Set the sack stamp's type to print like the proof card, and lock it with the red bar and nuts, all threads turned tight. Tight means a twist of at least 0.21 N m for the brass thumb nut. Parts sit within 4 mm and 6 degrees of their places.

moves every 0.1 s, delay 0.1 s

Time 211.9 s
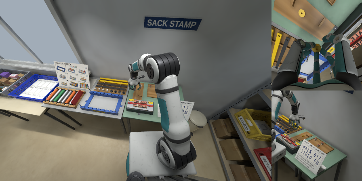C552 R495674391500600500461500408021t500480646i539487647m510516648r489514647l473491647e525551315

R481513443500457500500
R485512453500469500500
R490509466499481500500
R496505482499491500500
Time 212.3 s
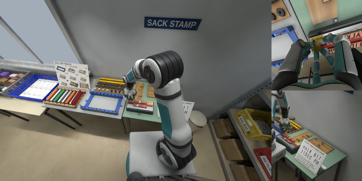C552 R487680368500600501521501402021t500480646i539487647m510516648r489514647l473491647e521545305

R499501494
hold
hold
R500503499
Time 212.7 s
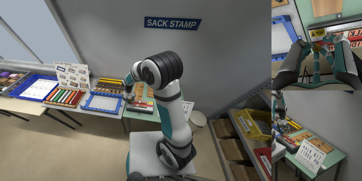C552 R485682363501600500529500404021t500480646i539487647m510516648r489514647l473491647e520544304

R500507498
R500508498
R501506499
R501505499
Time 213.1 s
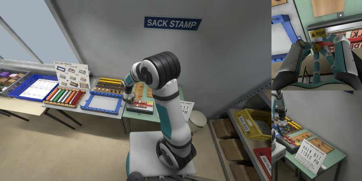C552 R485685363501600500528500404021t500480646i539487647m510516648r489514647l473491647e519545305

R501504499
R501503499
R501502499
R501501499
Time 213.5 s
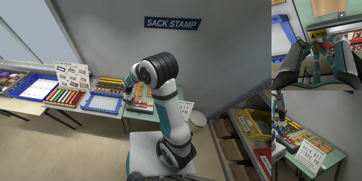C552 R485687363501600500528500404021t500480646i539487647m510516648r489514647l473491647e519546306

hold
hold
R501500500500502501500t500499501i496502500m499497499r501500500l504501500
R501500500500504501500i494502500l506502500
R501500500501507500500
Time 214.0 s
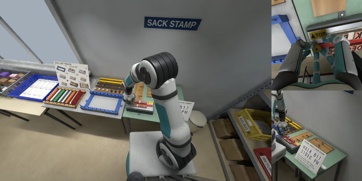C552 R485687363500600499527499404021t500480647i538487647m510516648r489514647l473491647e519547307

R501500500501509500500i494502499l506502499
R500500500500513500500t500501499i494502499l506502499
R500500501500518500500i495502500l505502500
R501500501500528500500i496502500l501500500
